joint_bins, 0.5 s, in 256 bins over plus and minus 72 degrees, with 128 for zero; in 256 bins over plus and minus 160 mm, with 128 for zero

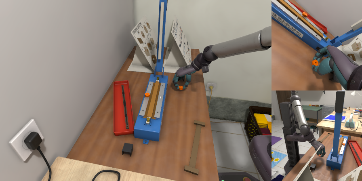R joints 80 28 18 96 36 38 -77, 368 -428 33, 4 -1 -100, 97 -23 4, 17, tips 15 30 124, 24 62 125, 6 62 126, -10 41 57, -22 41 52. Torso joints 515. Base. Camera 607 360 596, 1 -81 -59, -100 1 -4

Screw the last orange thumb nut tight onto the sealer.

108 111 127 129 117 130 160 6 128 128 128 128 128 128 128 128 128 128 130 126 128 129 128 128 128 128 128
